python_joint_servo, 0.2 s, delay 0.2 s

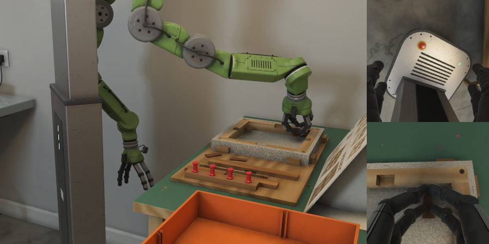R joints 21 -9 60 34 54 -84 47, 584 -267 877, 40 34 -85, 64 -77 0, 0, tips 18 -6 146, 18 7 146, -18 11 147, -18 -11 147. L joints -2 -23 -8 70 27 -42 116, 138 153 571, 6 -17 -98, 43 -89 18, 126, tips 18 74 147, 18 -74 147, -18 -74 147, -18 74 147. Torso joints 808. Base. Camera -395 -1419 1308, 41 87 -28, 91 -42 2
right.servo_j([0.366, -0.149, 1.045, 0.597, 0.936, -1.474, 0.829])
right.gripper.move(0.000)
right.move_thumb(0.018, -0.006, 0.146)
right.move_index(0.018, 0.007, 0.146)
right.move_middle(-0.018, 0.011, 0.147)
right.move_ring(-0.018, -0.011, 0.147)
left.servo_j([-0.043, -0.405, -0.141, 1.229, 0.473, -0.736, 2.029])
left.gripper.move(0.126)
left.move_thumb(0.018, 0.074, 0.147)
left.move_index(0.018, -0.074, 0.147)
left.move_middle(-0.018, -0.074, 0.147)
left.move_ring(-0.018, 0.074, 0.147)
torso.move(0.808)
base.move(0.000, 0.000, 0.000)

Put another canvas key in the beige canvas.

right.servo_j([0.359, -0.147, 1.042, 0.597, 0.928, -1.464, 0.833])
right.move_thumb(0.018, -0.003, 0.145)
right.move_index(0.018, 0.003, 0.144)
right.move_middle(-0.018, 0.003, 0.144)
right.move_ring(-0.018, -0.004, 0.144)
